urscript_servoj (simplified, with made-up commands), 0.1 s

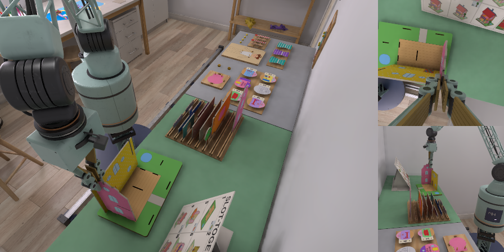R joints 107 29 106 -2 44 -54, -192 -687 223, -2 0 -100, -79 -61 2, 3. Torso joints 72. Base. Camera -133 -1080 790, 37 57 -73, 85 -52 2
servoj([1.8738, 0.5125, 1.8490, -0.0282, 0.7749, -0.9448])
rq_move(250)
set_torso([0.072])
set_base([0.000, 0.000, 0.0000])

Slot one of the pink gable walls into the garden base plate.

servoj([1.8782, 0.5179, 1.8449, -0.0173, 0.7797, -0.9485])
rq_move(255)
set_base([0.000, 0.000, -0.0003])
